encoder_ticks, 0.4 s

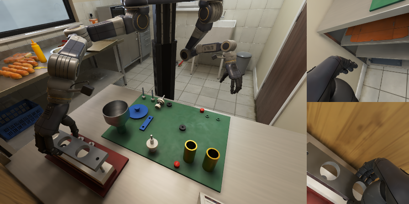R joints 70 84 -90 66 60 -58 44, 565 -560 957, 1 0 -100, 77 -64 0, 49, tips 15 15 124, 21 79 125, 4 79 125, -12 79 121, -27 75 109. L joints 18 -23 10 130 18 -78 -25, 302 269 833, -9 0 -100, -100 0 9, 96, tips 15 12 123, 21 -106 124, 4 -106 125, -13 -107 122, -28 -104 102. Torso joints 589. Base. Camera 898 -341 1321, -76 17 -63, 26 96 -6
2841,3001,1025,2796,2729,1387,2543,49,15,15,124,21,79,125,4,79,125,-12,79,121,-27,75,109,2250,1786,2160,3526,2249,1158,1762,96,15,12,123,21,-106,124,4,-106,125,-13,-107,122,-28,-104,102,589,0,0,2048

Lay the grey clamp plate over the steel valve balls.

2840,2979,1020,2789,2711,1398,2558,34,16,36,120,20,68,124,5,72,124,-13,76,122,-27,76,109,2250,1786,2161,3526,2250,1159,1761,96,15,12,123,21,-106,124,4,-106,125,-13,-107,122,-28,-104,102,590,0,0,2048
